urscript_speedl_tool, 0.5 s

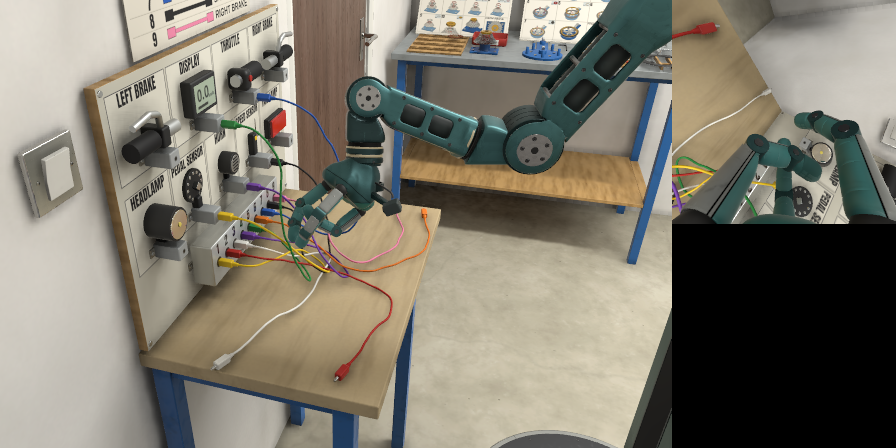R -49 492 808, -63 64 -44, -71 -71 -1, 34, tips 0 30 107, 20 12 152, -21 12 152. Base. Camera 1511, 0 50 87, 100 0 0

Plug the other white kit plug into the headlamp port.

speedl(in_tool([0.063, -0.118, 0.159, 0.24, 0.14, -0.63]), a=5)
rq_move(196)
set_thumb([0.000, 0.000, 0.000])
set_index([0.000, 0.000, 0.000])
set_middle([0.000, 0.000, 0.000])
set_base([0.000, 0.000, 0.000])
